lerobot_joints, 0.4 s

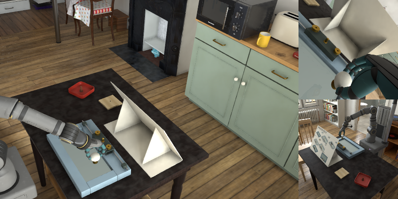R joints 21 -2 -15 120 35 36 -60, 418 -177 855, 0 0 -100, 100 -1 0, 32, tips 13 17 104, 21 61 105, 5 62 105. Torso joints 373. Base. Camera 5 -1025 1851, 50 63 -59, 81 -58 8
{"j1.pos": 21.2, "j2.pos": -2.3, "j3.pos": -15.2, "j4.pos": 119.8, "j5.pos": 35.0, "j6.pos": 36.5, "j7.pos": -59.5, "grip.pos": 40, "thumb_x.pos": 13.0, "thumb_y.pos": 17.2, "thumb_z.pos": 104.4, "index_x.pos": 21.0, "index_y.pos": 61.2, "index_z.pos": 105.3, "middle_x.pos": 5.1, "middle_y.pos": 62.0, "middle_z.pos": 105.2, "t1.pos": 373.1, "forward.pos": 0.0, "left.pos": 0.0, "turn_left.pos": 0.0}

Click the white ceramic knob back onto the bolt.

{"j1.pos": 14.6, "j2.pos": 0.5, "j3.pos": -6.9, "j4.pos": 113.0, "j5.pos": 22.8, "j6.pos": 33.5, "j7.pos": -36.1, "grip.pos": 21, "thumb_x.pos": 15.9, "thumb_y.pos": 47.7, "thumb_z.pos": 92.9, "index_x.pos": 18.0, "index_y.pos": 44.2, "index_z.pos": 100.4, "middle_x.pos": 5.0, "middle_y.pos": 47.0, "middle_z.pos": 100.1, "t1.pos": 373.1, "forward.pos": 0.0, "left.pos": -0.1, "turn_left.pos": 0.0}
